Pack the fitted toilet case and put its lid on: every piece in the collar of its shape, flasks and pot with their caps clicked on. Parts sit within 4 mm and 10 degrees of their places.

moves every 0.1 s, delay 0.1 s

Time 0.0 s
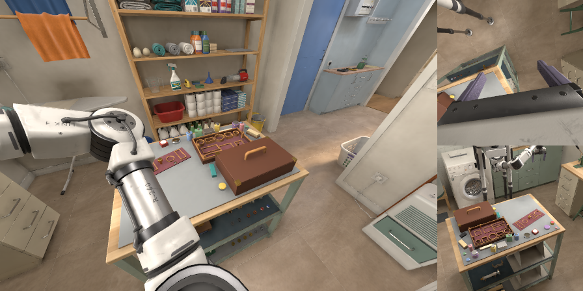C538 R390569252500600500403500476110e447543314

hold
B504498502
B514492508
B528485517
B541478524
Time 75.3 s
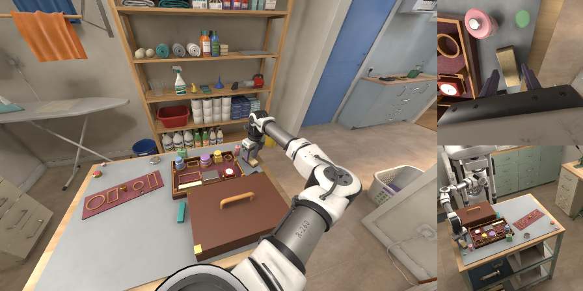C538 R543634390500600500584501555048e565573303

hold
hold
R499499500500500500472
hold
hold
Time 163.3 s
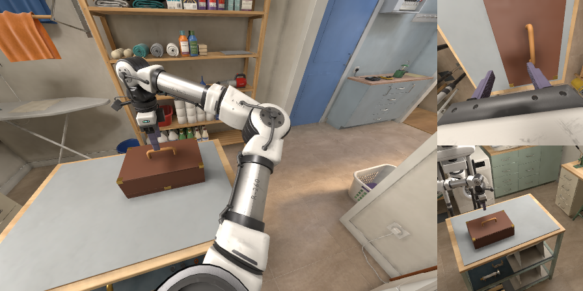C538 R445580358500600500475500597070e526545324

hold
hold
hold
hold
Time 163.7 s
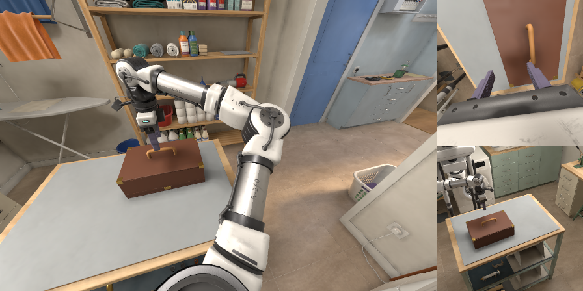C538 R445580358500600500475500597070e526545324

hold
hold
hold
hold
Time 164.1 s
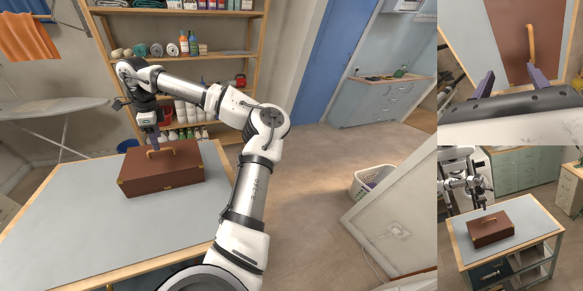C538 R445580358500600500475500597070e526545324

done
